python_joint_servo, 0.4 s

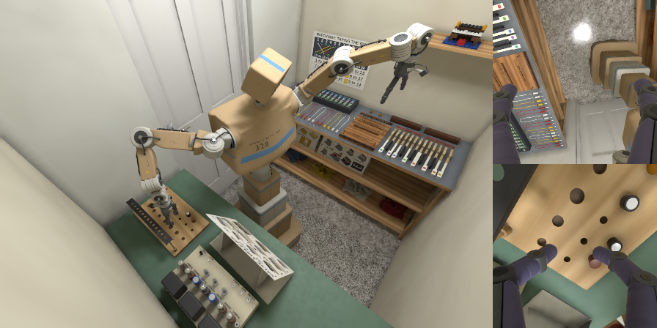R joints 67 136 -117 118 -44 -4 -71, -40 -571 128, -1 0 -100, -74 67 0, 39, tips 0 -28 146, 0 28 146. L joints 148 2 147 44 -44 113 -161, 388 436 622, 0 0 -100, 0 -100 0, 126, tips 0 75 146, 0 -74 147. Torso joints 601. Base. Camera 740 -588 1227, -56 37 -74, 61 79 -7
right.servo_j([1.162, 2.371, -2.041, 2.061, -0.767, -0.063, -1.244])
right.gripper.move(0.039)
right.move_thumb(0.000, -0.028, 0.146)
right.move_index(0.000, 0.028, 0.146)
left.servo_j([2.584, 0.033, 2.560, 0.772, -0.764, 1.972, -2.816])
left.gripper.move(0.126)
left.move_thumb(0.000, 0.075, 0.146)
left.move_index(0.000, -0.074, 0.147)
torso.move(0.601)
base.move(0.000, 0.000, 0.000)

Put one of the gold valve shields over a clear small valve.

right.servo_j([1.050, 2.452, -2.333, 1.923, -0.424, 0.076, -1.362])
left.servo_j([2.583, 0.033, 2.562, 0.772, -0.766, 1.970, -2.816])
